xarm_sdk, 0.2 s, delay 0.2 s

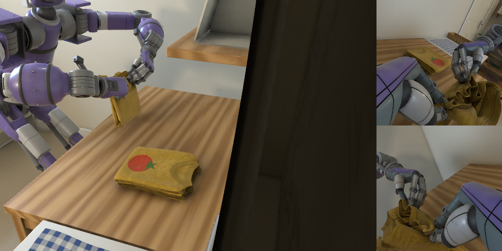R 475 -111 164, -56 59 -58, 72 69 1, 0, tips 16 40 125, 22 51 126, 8 51 126, -13 48 122. L 459 19 163, -41 -70 -58, -86 52 -1, 0, tips 14 -36 124, 22 -50 126, 9 -52 126, -12 -48 122. Base. Camera 1091 -941 592, -32 81 -49, 92 39 3
right.set_servo_cartesian([474.6, -111.2, 163.8, 178.8, -54.7, 134.6])
right.set_gripper_position(0)
right.move_thumb(16.5, 40.2, 125.0)
right.move_index(21.7, 51.2, 125.9)
right.move_middle(8.3, 51.4, 126.1)
right.move_ring(-12.6, 47.7, 122.0)
left.set_servo_cartesian([458.7, 19.0, 162.9, -178.8, -54.7, -122.1])
left.set_gripper_position(0)
left.move_thumb(13.5, -36.4, 124.0)
left.move_index(21.7, -50.3, 125.7)
left.move_middle(9.0, -52.4, 126.1)
left.move_ring(-12.5, -47.8, 121.8)
base.move(0.0, 0.0, 0.0)

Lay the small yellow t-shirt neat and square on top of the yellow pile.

right.set_servo_cartesian([469.5, -125.5, 175.5, 189.6, -56.2, 116.4])
right.move_thumb(19.9, 79.5, 103.2)
right.move_index(18.4, 27.2, 114.1)
right.move_middle(5.3, 38.9, 119.2)
right.move_ring(-12.5, 47.3, 121.9)
left.set_servo_cartesian([450.2, 4.6, 174.4, -189.1, -56.2, -100.6])
left.set_gripper_position(2)
left.move_thumb(20.3, -73.5, 104.4)
left.move_index(17.9, -25.9, 113.5)
left.move_middle(5.0, -39.9, 119.0)
left.move_ring(-12.3, -47.6, 121.4)
base.move(0.2, 0.0, 0.0)
